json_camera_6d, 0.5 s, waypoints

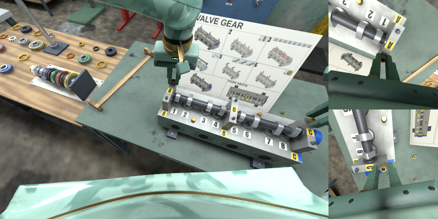R 414 26 363, 0 49 87, 27 -84 47, 22. L 30 -96 433, 0 48 88, -99 -11 6, 12. Base. Head -3 61. Camera 518, 0 -49 -87
{"right": {"position": [0.414, 0.026, 0.363], "rotation": [-0.963, -0.237, 0.128, 0.270, -0.840, 0.471], "gripper": 0.022}, "left": {"position": [0.030, -0.096, 0.433], "rotation": [-0.129, 0.869, -0.477, -0.992, -0.114, 0.060], "gripper": 0.012}, "base": [0.000, 0.000, 0.000], "head": [-0.060, 1.063]}

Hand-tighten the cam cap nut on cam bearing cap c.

{"right": {"position": [0.414, 0.027, 0.364], "rotation": [-0.769, 0.552, -0.321, -0.639, -0.673, 0.373], "gripper": 0.022}, "left": {"position": [0.031, -0.097, 0.433], "rotation": [-0.936, 0.310, -0.166, -0.352, -0.820, 0.452], "gripper": 0.000}, "base": [0.000, 0.000, -0.001], "head": [-0.060, 1.063]}
